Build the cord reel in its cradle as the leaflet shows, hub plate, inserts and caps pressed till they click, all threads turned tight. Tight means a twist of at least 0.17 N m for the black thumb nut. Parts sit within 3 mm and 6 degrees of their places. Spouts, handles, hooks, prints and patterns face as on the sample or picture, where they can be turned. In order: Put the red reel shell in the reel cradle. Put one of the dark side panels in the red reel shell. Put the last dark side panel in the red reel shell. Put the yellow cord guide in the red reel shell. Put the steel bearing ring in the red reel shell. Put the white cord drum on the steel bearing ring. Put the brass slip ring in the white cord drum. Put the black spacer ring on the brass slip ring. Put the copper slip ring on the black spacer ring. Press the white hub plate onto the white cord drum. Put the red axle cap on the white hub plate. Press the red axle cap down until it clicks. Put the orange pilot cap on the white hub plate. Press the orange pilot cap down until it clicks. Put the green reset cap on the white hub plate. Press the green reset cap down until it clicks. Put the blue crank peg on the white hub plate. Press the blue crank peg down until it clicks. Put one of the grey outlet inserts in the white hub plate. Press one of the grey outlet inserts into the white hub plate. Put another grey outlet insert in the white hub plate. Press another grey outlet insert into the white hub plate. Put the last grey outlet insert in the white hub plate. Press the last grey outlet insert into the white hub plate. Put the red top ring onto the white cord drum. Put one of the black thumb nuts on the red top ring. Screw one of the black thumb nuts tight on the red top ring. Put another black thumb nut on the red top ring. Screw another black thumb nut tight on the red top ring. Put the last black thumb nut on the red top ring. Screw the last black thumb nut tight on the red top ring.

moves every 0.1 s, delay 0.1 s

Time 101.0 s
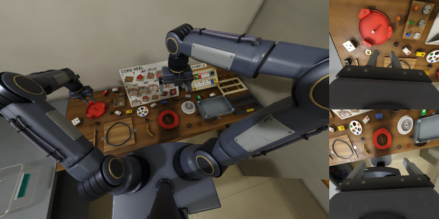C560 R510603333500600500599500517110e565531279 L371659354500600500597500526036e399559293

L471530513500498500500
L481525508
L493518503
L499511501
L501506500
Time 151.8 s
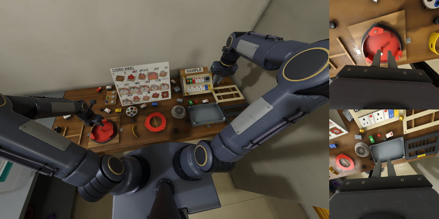C560 R572620363500600500600500499016e571535289 L394673317500600500599500487025e397548275

L555504494501484500500e524493517
L555503493500484499500e526495519
L553503493500484499500e532495521
L551503494500484500500
L546503495500486500500
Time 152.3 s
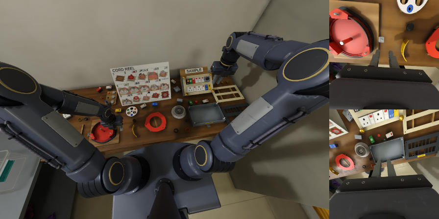C560 R572620363500600500600500499016e571535289 L424675314500600500599500517026e412544285

L536502495500489499500
L524502496500491499500
L516504497500494499500
L512507498500496500500
L509512498
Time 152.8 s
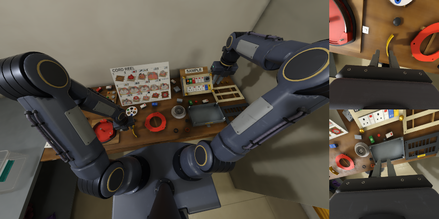C560 R572620363500600500600500499016e571535289 L439677312500600500594500534026e427543293

L507515499
L503512499
L501507499
L499503499
L499501499
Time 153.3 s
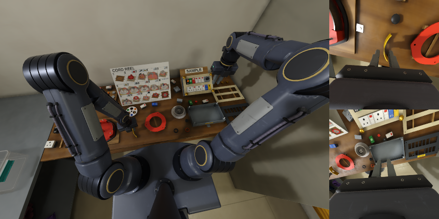C560 R572620363500600500600500499016e571535289 L441683312500600500594500535026e434547300

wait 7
L499500499
hold
hold
hold
hold
hold
hold
L500505499
L500511499
L500517499
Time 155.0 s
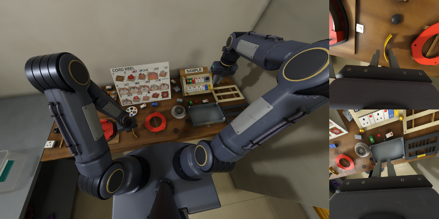C560 R572620363500600500600500499016e571535289 L441684312500600500594500535026e435548302

L500520499
L500517499
L500510499
L500505499
hold
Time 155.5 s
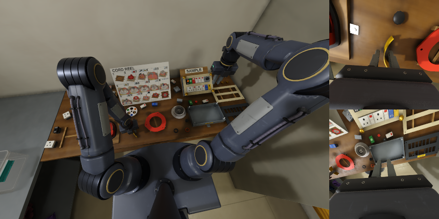C560 R572620363500600500600500499016e571535289 L441693312500600500594500535026e440556310

hold
L499499499500500499474
hold
hold
hold
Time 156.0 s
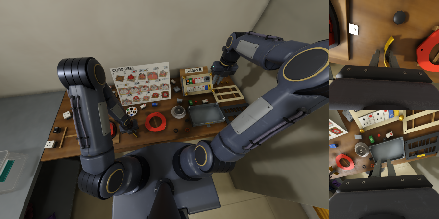C560 R572620363500600500600500499016e571535289 L441693312500600500594500535026e439556310

hold
hold
hold
hold
L500494499
L500486499
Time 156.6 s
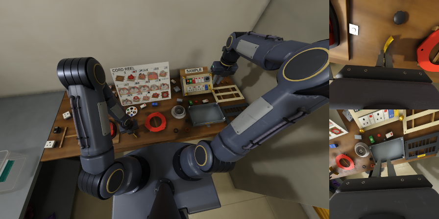C560 R572620363500600500600500499016e571535289 L441693312500600500594500535002e439556310

L499474499
L498465498
L493465496
L489471495
L489482496500498500500
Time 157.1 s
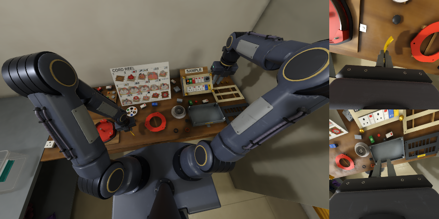C560 R572620363500600500600500499016e571535289 L439678312500600500594499535002e430545296

L492491497500496500500
L493495497500491501500
L491496496500487501500
L487496495500484500500
L483496493500482500500
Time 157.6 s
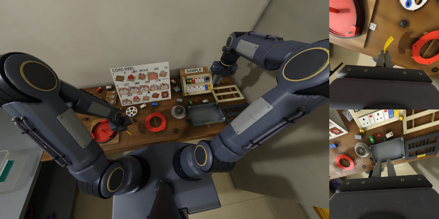C560 R572620363500600500600500499016e571536289 L434673310500600500587500549002e425540288

L480497492500481500500
L478498491500482500500
L476498491500482500500
L477498491500481500500
L476498491500481500500
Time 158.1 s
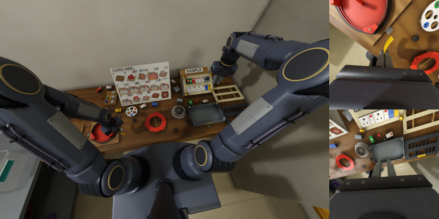C560 R572620363500600500600500499016e571536289 L423672306500600500565500576002e420539282

L477498491500482500500
L477498491500482501500
L477498491500482501500
L477498491500482500500
L477498491500481500500e488501488
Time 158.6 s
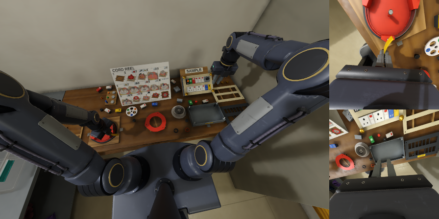C560 R572620363500600500600500499016e571536289 L410671301500600500535500594002e415538277

L477498492500482500500e489501489
L477498492500482500500e492500492
L479498492500482500500
L481498492500483501500
L486499494500485501500
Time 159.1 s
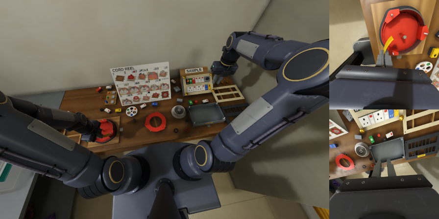C560 R572620364500600500600500499016e571535289 L398670297500600500501500600002e410539272

L490500496501487500500
L492503497500492500500
L492506496500495500500
L493512496
L494516497
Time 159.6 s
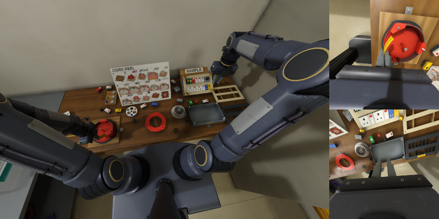C560 R572620364500600500600500499016e571536289 L393672295500600500483500599002e408540272

L497514498
L499508499
L500505499
L500504499
hold
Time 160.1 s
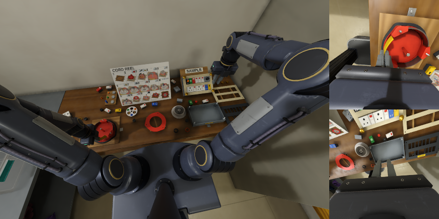C560 R572620363500600500600500499016e571536289 L391678295500600500483500599002e404544277

L501501499
hold
hold
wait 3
L500501500
L500504500
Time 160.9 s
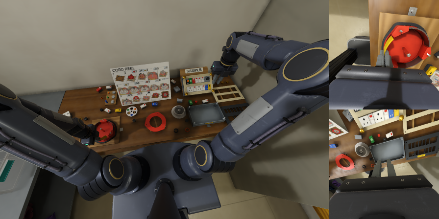C560 R572620364500600500600500499016e571536289 L392679295500600500483500599002e404545278

L500507500
L501509500
L501510499
L500511499
L500510500
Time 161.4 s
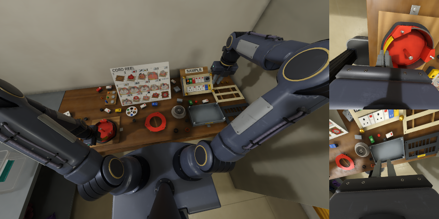C560 R572620363500600500600500499016e571535289 L392684295500600500483500599002e402548282

L500507500
L500505499
L500503499
L500502500
L500502500
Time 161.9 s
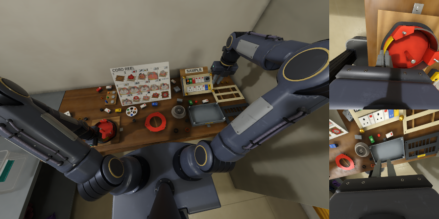C560 R572620363500600500600500499016e571536289 L392687295500600500483500599002e400551285

L500501500
L500501501
L500501502
L500501502
L500502501
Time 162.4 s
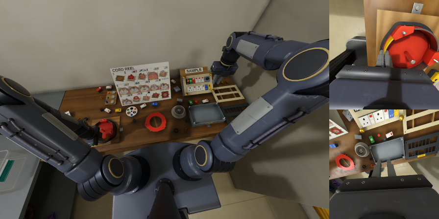C560 R572620364500600500600500499016e571535289 L392688296500600500483500599002e399552285

L500503499
L500504498
L500506498
hold
hold
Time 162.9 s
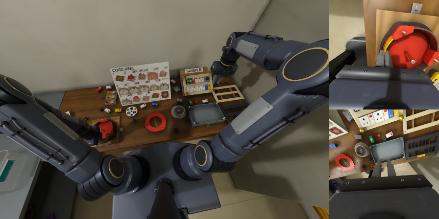C560 R572620364500600500600500499016e571536290 L391688296499600500483500599002e399552286

hold
hold
L500502497
L500500497
L500500497500499499500
hold
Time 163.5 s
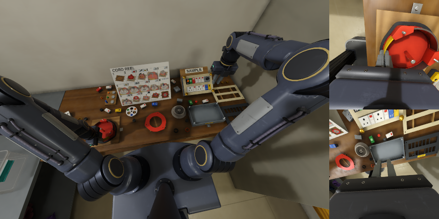C560 R572620364500600500600500499016e571536289 L392687296500600500483500599002e400552285

L501501498500501500500
L501501499500502499500
L501501499500500499500
L500501499500498499500
L500501499500500500500
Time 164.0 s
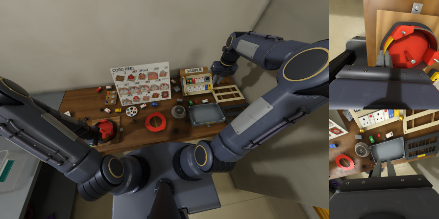C560 R572620363500600500600500499016e571535289 L392688296500600501483499599002e399552285

L500501500500502500500
L500501500500500500500
L500501500500498500500
L500501500500500499500
L500501500500502499500
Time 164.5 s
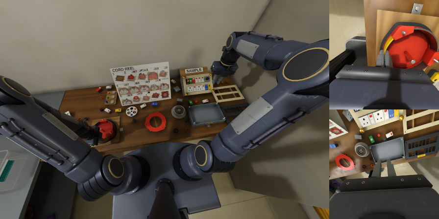C560 R572620364500600500600500499016e571536289 L391688296500600500482500598002e400552285

L500501501500500500500
L500501501501498500500
L500502500501499500500
L500503499
L500505499500501499500
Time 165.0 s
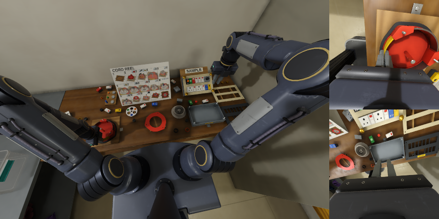C560 R572620364500600500600500499016e571536289 L391688296499600500482500598002e399552286

L500506498500501499500
hold
hold
hold
L500503498
L500499498
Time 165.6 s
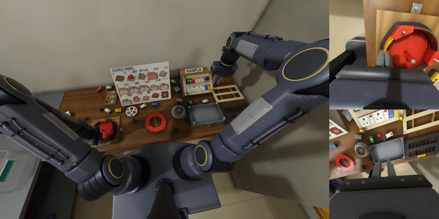C560 R572620364500600500600500499016e571536290 L391688296499600500483500599002e399552286

L500494498
L501489498
L501485498
L501483498
L500486498
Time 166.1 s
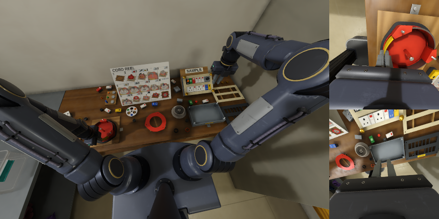C560 R572620363500600500600500499016e571535289 L392684295500600500483500599002e401548282

L500490499
L500494499
L500496499
hold
hold
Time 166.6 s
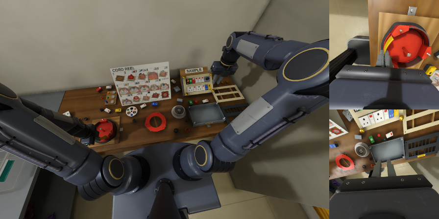C560 R572620364500600500600500499016e571535289 L392679295500600500483500599002e404545278

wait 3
L500502499
L500505500
L500507500
L500509499
L500511499
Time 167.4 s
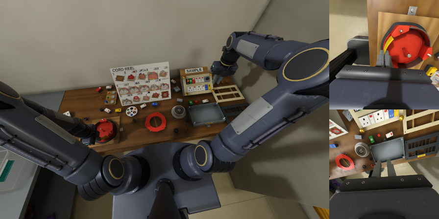C560 R572620363500600500600500499016e571535289 L392681295500600500483500599002e403546280

L500511500
L501509500
L500507500
L500506499
L500504499
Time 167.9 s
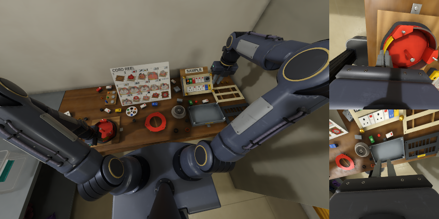C560 R572620363500600500600500499016e571535289 L392686295500600500483500599002e400550284

L500502500
L500502500
L500501500
L500501501
L500501502
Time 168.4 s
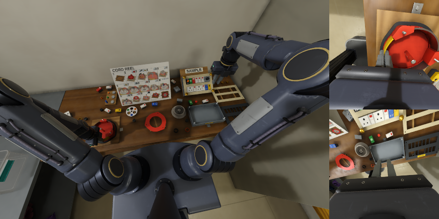C560 R572620364500600500600500499016e571535289 L392688296500600500483500599002e399552285

hold
L500501500
L499501500
L500502499
L500503499
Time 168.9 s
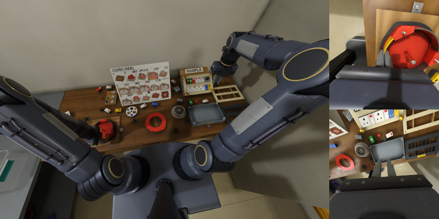C560 R572620364500600500600500499016e571536289 L392688296500600500483500599002e399552286

hold
hold
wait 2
L500500499500500500514
hold
hold
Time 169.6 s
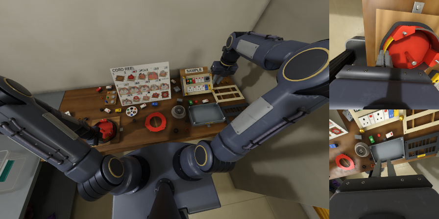C560 R572620364500600500600500499016e571535289 L392689296500600500483500599002e399553286

hold
hold
hold
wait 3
R503502498500502500500 L500494499
R507505496500505499500 L500486499
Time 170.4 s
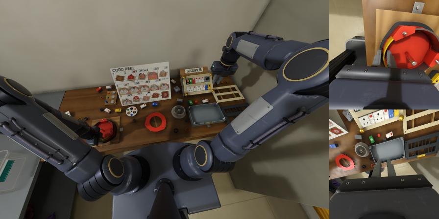C560 R572620363500600500600500499016e571535289 L392689296500600500483500599016e399553286

R514509492500508498500 L501474499
R519513489500512497500 L501465500
R523517487500515496500 L502463503
R526519486499517496500 L503466505
R527520486499518496500 L503476506500502500500
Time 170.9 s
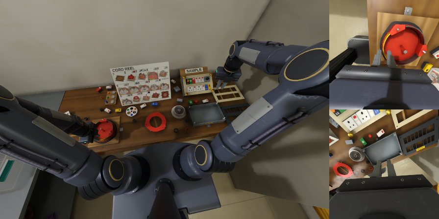C560 R582627359505600499597495478016e572535289 L392673297500600500483500599016e406542276

R527520486498518495540 L503486506500506500500
R526519486498518495500 L504488508500510500500
R526520485498518496500 L506483513500514500500
R526519485498518496500 L508479518500517500500
R526519485498517496500 L510476522500518500500
